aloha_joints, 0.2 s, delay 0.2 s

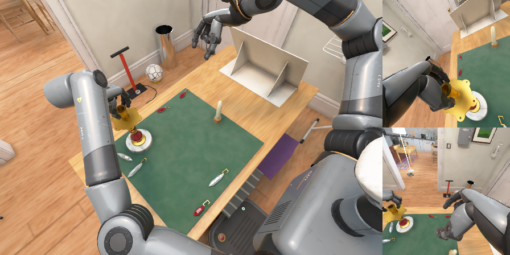R joints 121 80 -85 88 -76 75 -111, 574 -134 421, 11 47 -88, 93 -37 -8, 33, tips 17 13 123, 27 80 125, 6 44 75, -13 40 67. L joints 88 46 -51 60 101 -81 -28, 711 140 256, 0 1 -100, -47 88 1, 40, tips 17 -19 124, 26 -74 125, 6 -75 124, -13 -40 66. Torso joints 583. Camera 240 243 762, 39 -37 -84, -72 -70 -3
[1.528, 0.809, -0.884, 1.046, 1.769, -1.409, -0.493, 0.41, 0.017, -0.019, 0.124, 0.026, -0.074, 0.125, 0.006, -0.075, 0.124, -0.013, -0.040, 0.066, 2.118, 1.394, -1.479, 1.538, -1.321, 1.306, -1.930, 0.34, 0.017, 0.013, 0.123, 0.027, 0.080, 0.125, 0.006, 0.044, 0.075, -0.013, 0.040, 0.067, 0.583]

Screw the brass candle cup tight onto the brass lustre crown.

[1.540, 0.974, -1.099, 1.466, 1.350, -1.262, 0.614, 0.41, 0.017, -0.018, 0.124, 0.026, -0.074, 0.125, 0.006, -0.076, 0.124, -0.013, -0.040, 0.066, 2.118, 1.392, -1.480, 1.535, -1.322, 1.307, -1.930, 0.34, 0.017, 0.012, 0.123, 0.026, 0.080, 0.125, 0.006, 0.044, 0.074, -0.013, 0.040, 0.066, 0.583]
